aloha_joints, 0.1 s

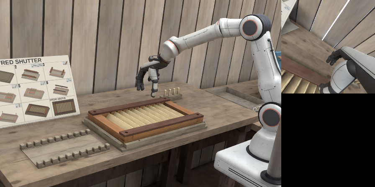R joints -9 21 98 -26 31 20, 728 95 121, -1 1 -100, 100 -9 -2, 88, tips 21 14 177, 34 124 178, 9 123 178, -14 57 94, -30 55 84. Torso joints 465. Base. Camera -585 1319 725, 70 -63 -33, -64 -76 11
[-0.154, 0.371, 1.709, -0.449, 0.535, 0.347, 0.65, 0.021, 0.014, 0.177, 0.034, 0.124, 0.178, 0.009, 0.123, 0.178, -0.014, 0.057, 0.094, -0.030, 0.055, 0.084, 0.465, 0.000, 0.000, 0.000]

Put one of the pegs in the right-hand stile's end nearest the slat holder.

[-0.090, 0.378, 1.687, -0.408, 0.545, 0.277, 0.52, 0.021, 0.023, 0.177, 0.034, 0.113, 0.178, 0.009, 0.111, 0.178, -0.014, 0.058, 0.093, -0.030, 0.055, 0.084, 0.465, 0.000, 0.000, 0.000]
